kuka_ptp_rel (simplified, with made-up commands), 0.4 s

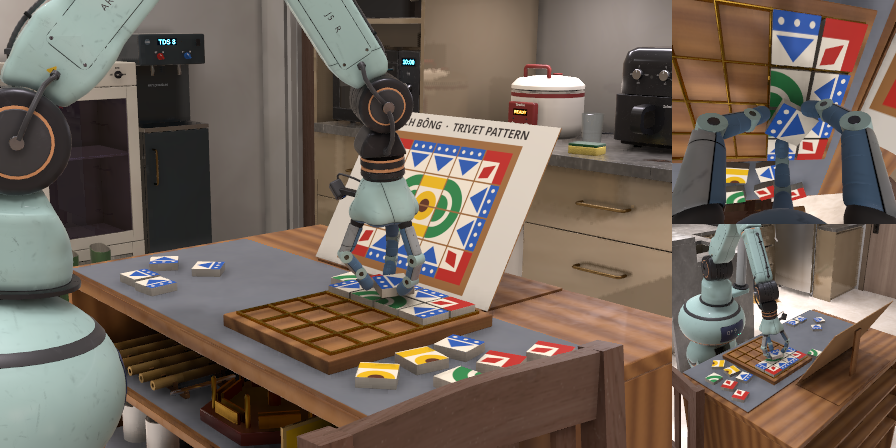R joints 17 26 113 14 30 -5, 442 -117 70, 10 6 -99, 91 -42 7, 45, tips 0 -26 144, 30 13 146, -30 14 146. Torso joints 286. Base. Camera -385 -1038 418, 61 76 -21, 78 -63 0

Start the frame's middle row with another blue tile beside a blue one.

PTP_REL {A1 -5.15, A2 -4.08, A3 8.50, A4 4.73, A5 -6.17, A6 36.09}
GRIP(30.7)
